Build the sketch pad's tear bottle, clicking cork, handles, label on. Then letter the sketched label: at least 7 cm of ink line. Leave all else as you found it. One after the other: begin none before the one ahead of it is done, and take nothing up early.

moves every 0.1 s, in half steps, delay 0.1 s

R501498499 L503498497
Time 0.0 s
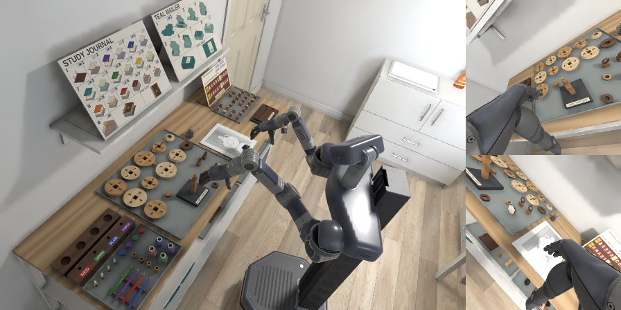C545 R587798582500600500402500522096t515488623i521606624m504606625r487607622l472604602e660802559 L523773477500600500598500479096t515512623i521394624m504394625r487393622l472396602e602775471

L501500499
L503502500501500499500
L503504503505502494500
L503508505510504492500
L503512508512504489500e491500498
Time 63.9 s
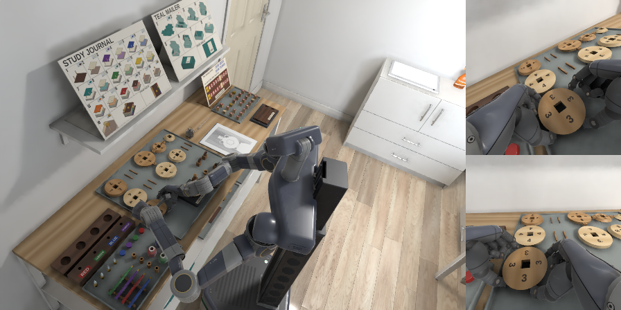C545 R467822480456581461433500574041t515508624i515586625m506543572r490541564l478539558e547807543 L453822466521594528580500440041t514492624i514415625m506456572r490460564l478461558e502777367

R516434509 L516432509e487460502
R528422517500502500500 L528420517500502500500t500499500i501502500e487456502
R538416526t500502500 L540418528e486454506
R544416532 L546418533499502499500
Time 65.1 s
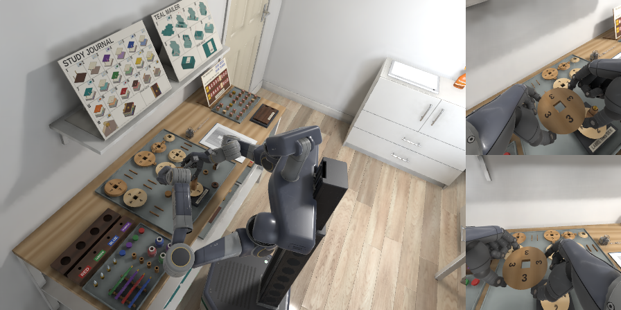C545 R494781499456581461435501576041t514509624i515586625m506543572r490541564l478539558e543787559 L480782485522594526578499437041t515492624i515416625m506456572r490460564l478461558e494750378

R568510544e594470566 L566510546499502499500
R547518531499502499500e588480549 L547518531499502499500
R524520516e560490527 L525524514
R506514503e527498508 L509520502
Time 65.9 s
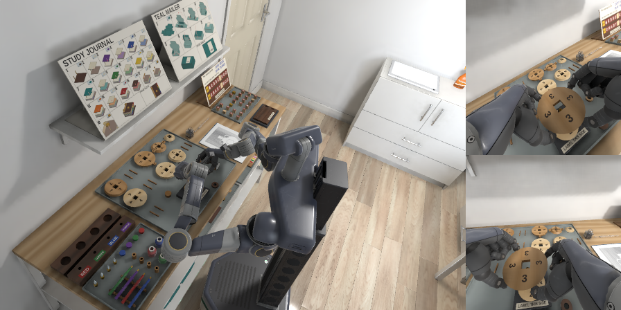C545 R508785509456581462436502577041t514508624i515585625m506543572r490541564l478539558e565779574 L494786495524594525577498436041t515492624i515415625m506456572r490460565l479461559e491748388

Li500498500
Rt500502500i500499500 Lt500501500
R503498494
hold
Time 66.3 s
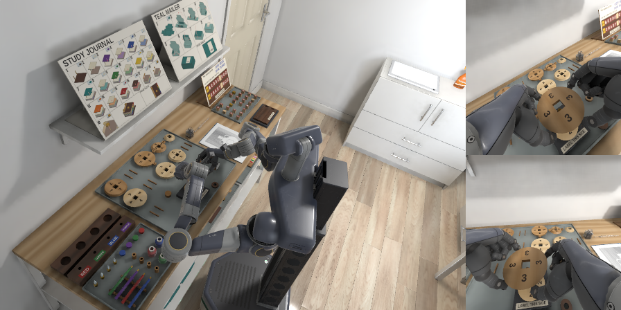C545 R508785509456581462436502577041t515509624i515585625m506543572r490541564l478539558e565779574 L494786495524594525576498436045t515494624i515411625m506456574r490460566l479461559e491748388

Li501501500
hold
hold
Rt501501500 Li500501501 B501504496
B503516484
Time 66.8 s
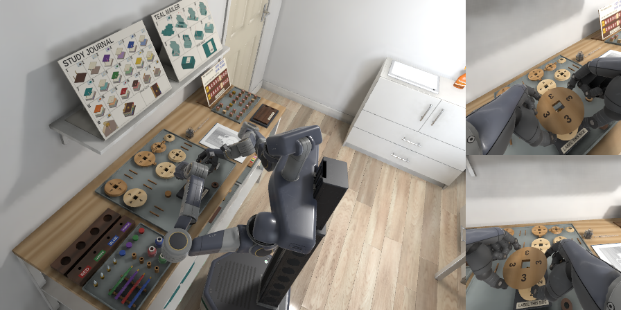C545 R508785509456581462436502577040t514510624i515585625m506543572r490541564l478539558e564779574 L494786495524594525576498436045t515494624i515411625m506456574r490460566l479461559e491748388

L501498496i500502500 B505530470
R498498490 B506537463
B505532469
B503517484
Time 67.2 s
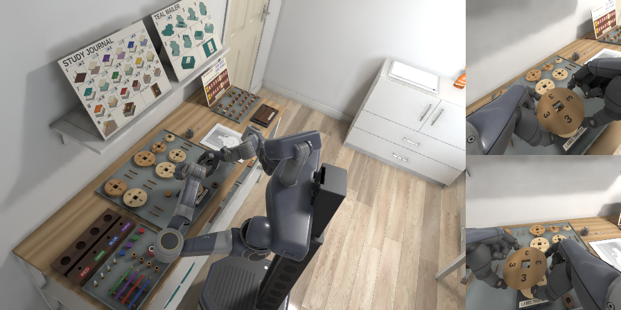C545 R509785505453581465442502582040t514510624i515585625m506543572r490541564l478539558e569779566 L494786493525594523571498430045t515494624i515412625m506456574r490460566l479461559e482748385

hold
hold
B500500499
hold
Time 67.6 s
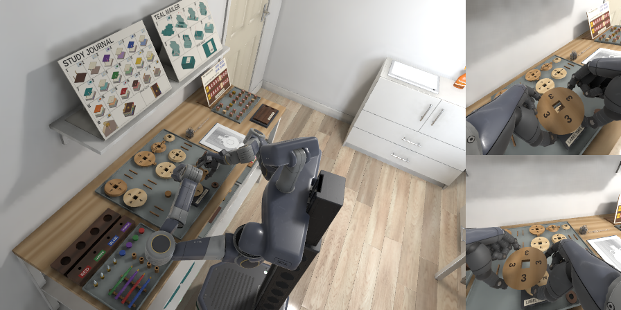C545 R509785504452581466445502583040t514509624i515585625m506543572r490541564l478539558e572779562 L493786492526594522569498428045t515494624i515412625m506456574r490460566l479461559e479748385

hold
hold
hold
hold
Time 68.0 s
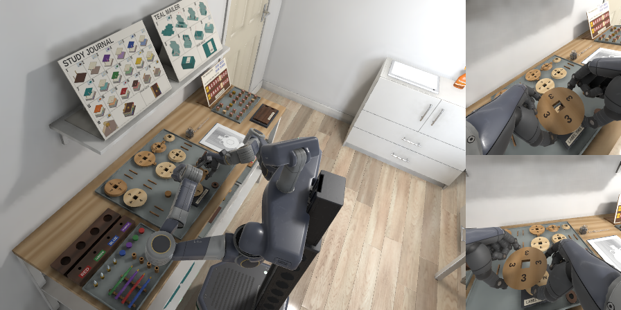C545 R508784503452581467445502583040t514509624i515585625m506543572r490541564l478539558e571779562 L493786491526594523569498428045t515494624i515412625m506456574r490460566l479461559e478748385

hold
hold
hold
Li500501501
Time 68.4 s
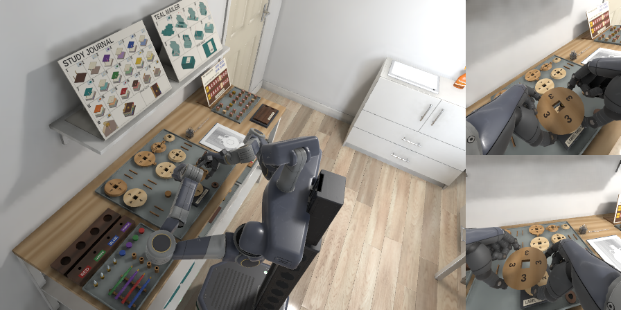C545 R509785503452581467445502583040t514509624i515585625m506543572r490541564l478539558e571779562 L493786492526594522569498428045t515494624i515412625m506456574r490460566l479461559e478748385

hold
hold
hold
hold
hold
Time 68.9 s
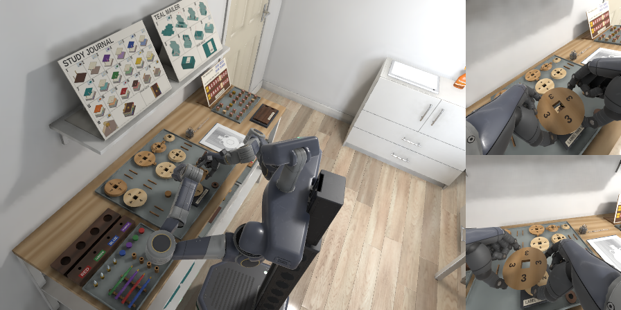C545 R509785503452581466445502583040t514509624i515585625m506543572r490541564l478539558e571779562 L493786492526594522569498428045t515494624i515412626m506456574r490460566l479461559e478748385

R501502511499492501500 L505500507499492501500
R501506523496486504500 L508502515497486506500
R503508527496484507500 L512502519496484507500i501501499
R501506525496486507500 L512502516496486507500
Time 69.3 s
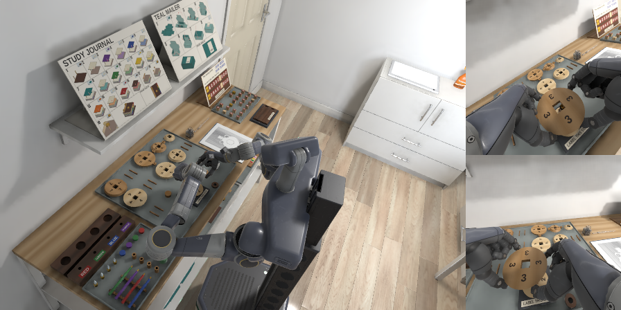C545 R508786506453579462439502579040t514509624i515585625m506543572r490541564l478539558e581784562 L494786494522595523574499433045t515494624i515412626m506456574r490460566l479461559e478746388

R498502514497492506500 L506500508497492503500
hold
hold
hold
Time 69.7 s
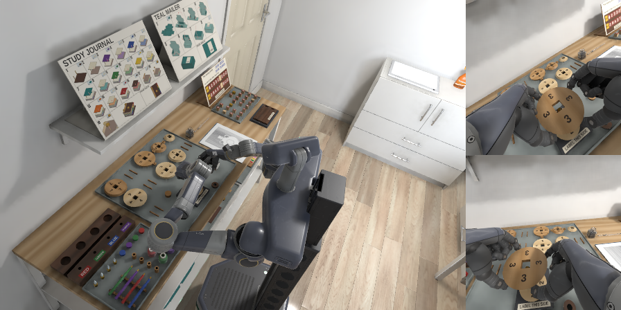C545 R508786509452577458435501576040t514509624i515585625m506543572r490541564l478539558e593791558 L495787496519596522577499437045t515494624i515412625m506456574r490460566l479461559e478744393

R501514499500498500500 L503514497500498500500i500502500
R501528499499498499500e523518486 L503528497
R500532497e526520483 L503534497500498500500
R500530497 L503532497
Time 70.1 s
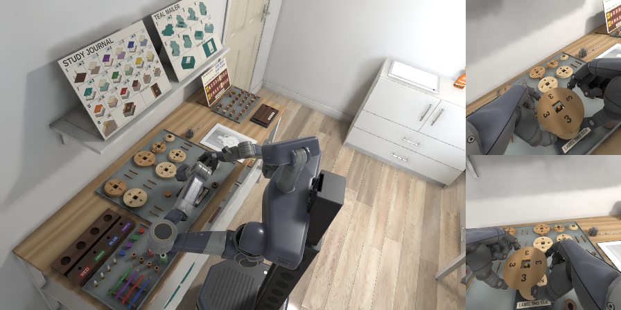C545 R508790509453577457434502575040t514509624i515585625m506543572r490541564l478539558e596794556 L495791496519596522578499438045t515494624i515413625m506456574r490460566l479461559e478746393

R503518497 L503520497i500501501
R503506497
R501500499
hold
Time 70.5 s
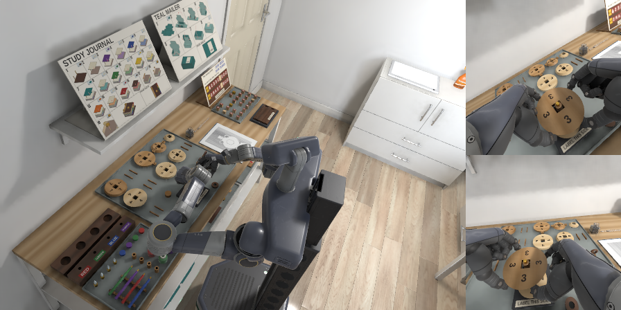C545 R508794509453577457434502575040t514509624i515585625m506543572r490541564l478539558e600797553 L495794495519596523578499438045t515494624i515412626m506456574r490460566l479461559e478748393

L501500499
R500502500 L501504499
R501508501501500501500 L503508500499500501500
R503512500 L503510500i501502500e500498506
R501512499 L501510499
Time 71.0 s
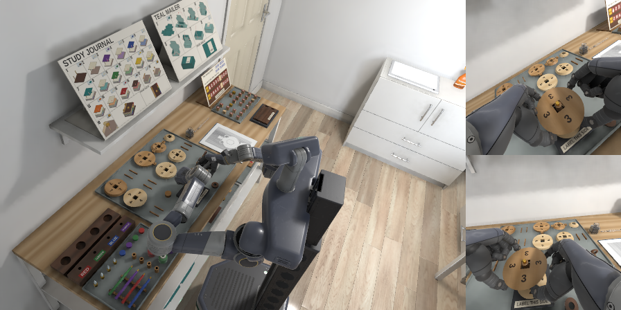C545 R508795509453577457434502575040t514509624i515585625m506543572r490541564l478539558e602798552 L495795496519596522579499438045t515494624i515412626m506456574r490460566l479461559e478748394

R500508497 L501506499
Li501501500
L501500499
hold
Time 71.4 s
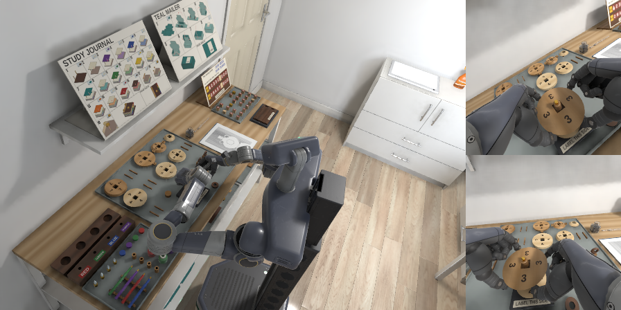C545 R508797509453577458434501575040t514509624i515585625m506543572r490541564l478539558e603799551 L495797496519596522579499438045t515494624i515413625m506456574r490460566l479461559e478748394

R501502499 L503502497
R501516499 L503516497
R501532499 L501532499
R501544499 L501544499e499522501
R501552499 L501552499i500501500e497526500
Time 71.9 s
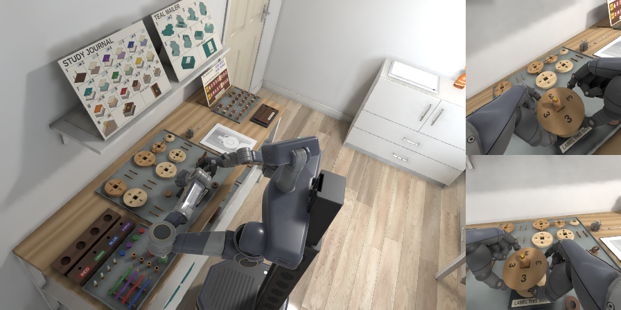C545 R508801509453577458434501575040t514509624i515585625m506543572r490541564l478539558e607802548 L495801496519596522579499438045t515494624i516413625m506456574r490460566l479461559e478751394

R501552499 L501552499
R501546499 L503546497i499500500
R501536499e526496489 L503536497
R503524497e514488502 L501524499
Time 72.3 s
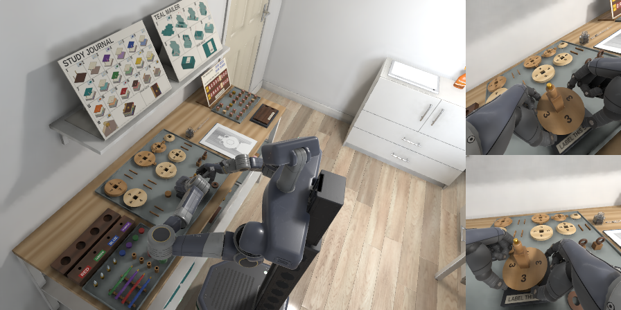C545 R508812509453577458434501575040t514509624i515585625m506543572r490541564l478539558e616805540 L495812496519596522579499438045t515494624i515413625m506456574r490460566l479461559e478757394

R503510497 L501510499
R501502499 L501502499
Rt501502500 Li501501500
hold
